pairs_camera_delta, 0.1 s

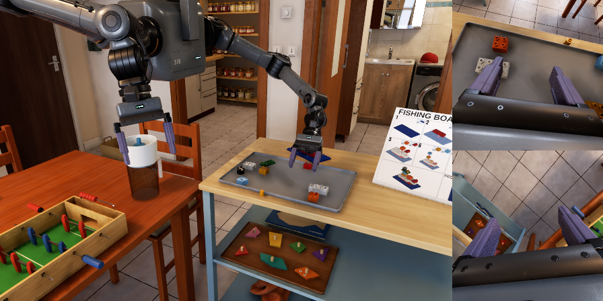R -174 8 736, 20 97 13, -92 23 -31, 94. L 282 56 1183, -34 85 -40, -89 -15 43, 76. Base. Camera 591, -2 -92 -38

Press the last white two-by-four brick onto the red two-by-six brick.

R: position x=+0 y=+0 z=+0 | L: position x=+0 y=+0 z=+0 | base forward=+6 left=+1 turn_left=+0.0
